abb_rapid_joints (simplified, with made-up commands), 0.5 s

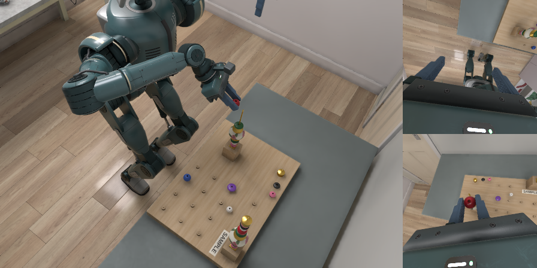R joints 133 44 -107 117 -93 61 58, 488 -104 324, 66 25 -71, 35 -94 0, 26. L joints 155 33 -120 80 -41 110 -139, 391 214 456, 0 0 -100, 0 -100 0, 110. Torso joints 352. Base. Camera 741 -745 1118, -28 50 -82, 82 57 7
T_ROB_R: MoveAbsJ [133.0,43.8,-106.7,117.5,-93.4,61.5,58.2], v10, fine, tool0;
T_ROB_R: g_MoveTo 25.5;
T_ROB_L: MoveAbsJ [154.8,33.1,-120.2,79.5,-41.1,110.3,-139.2], v10, fine, tool0;
T_ROB_L: g_MoveTo 110.0;
Set_torso [351.7];
Set_base [0.0,0.0,0.0];

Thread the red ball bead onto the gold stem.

T_ROB_R: MoveAbsJ [131.6,41.9,-106.7,114.9,-94.0,60.7,57.8], v30, fine, tool0;
T_ROB_R: g_MoveTo 23.2;
T_ROB_L: MoveAbsJ [154.7,33.2,-120.2,79.5,-41.2,110.3,-139.3], v10, fine, tool0;
Set_base [-0.1,0.0,0.0];
